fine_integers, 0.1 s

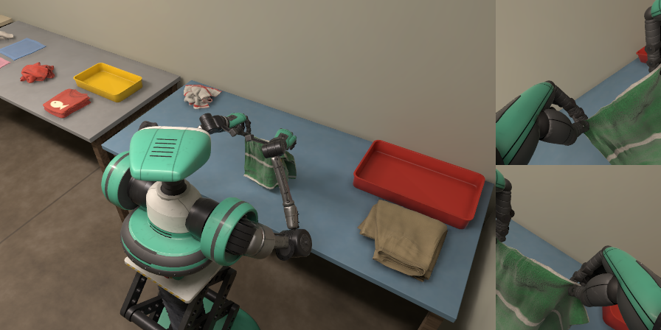R 558 -83 276, 37 19 -91, 91 9 40, 0, tips 17 40 125, 22 55 127, 3 51 127, -12 47 122, -28 49 109. L 559 78 274, 38 -16 -91, -91 10 -40, 0, tips 18 -39 124, 21 -51 126, 9 -52 126, -12 -47 122, -28 -49 109. Base. Camera -497 -650 1296, 60 41 -68, 55 -84 -3
55776,-8295,27563,19302,21945,6016,0,1688,3980,12529,2174,5496,12696,343,5065,12697,-1239,4749,12223,-2800,4878,10949,55925,7809,27433,-19088,21860,-5665,0,1827,-3903,12416,2105,-5111,12582,872,-5241,12596,-1223,-4689,12179,-2799,-4896,10878,0,0,0

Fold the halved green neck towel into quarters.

54875,-8611,29437,19094,21799,6093,0,2196,8552,9623,1864,2639,11229,589,3503,11724,-1223,4671,12190,-2711,4959,10942,54944,7671,29312,-18889,21826,-5977,0,2165,-8057,9901,1856,-2537,11198,468,-3861,11836,-1222,-4712,12178,-2788,-4884,10873,-4,-12,-1
